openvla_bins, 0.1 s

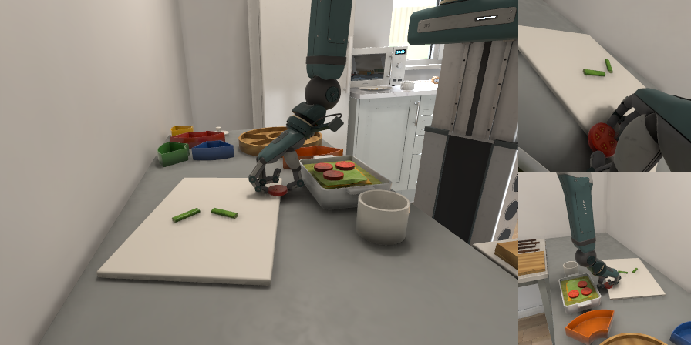R 41 45 647, 7 98 21, -98 10 -16, 25, tips 16 20 106, 16 75 107, 6 44 72. Base. Camera 283, -4 -93 -36

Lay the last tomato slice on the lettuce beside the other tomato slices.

128 130 128 125 125 136 72 128 127 128 128 130 128 128 128 128 128 128 128
